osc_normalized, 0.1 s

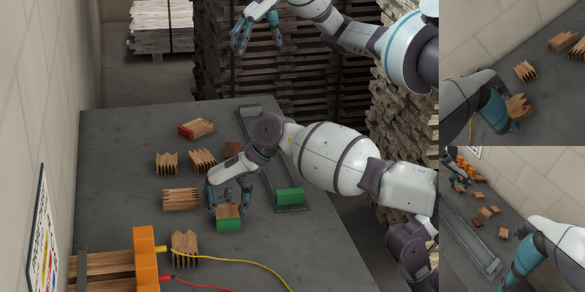R 443 -533 241, 0 0 -100, 100 0 0, 119, tips 21 -14 152, 30 130 154, 6 130 155. L 812 -56 32, 0 0 -100, -92 39 0, 32, tips 22 -21 153, 22 -93 154, 9 -54 84. Base. Camera 1465 1205 985, -40 -78 -48, -89 46 -2

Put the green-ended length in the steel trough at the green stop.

[0.000, 0.000, 0.000, 0.000, 0.000, 0.000, -1.00, 0.000, 0.000, 0.000, 0.000, 0.000, 0.000, 0.000, 0.000, 0.000, 0.000, 0.000, 0.000, 0.000, 0.000, 0.000, 0.71, 0.000, 0.000, 0.000, 0.000, 0.000, 0.000, -0.002, 0.000, -0.008, 0.000, 0.000, 0.000]
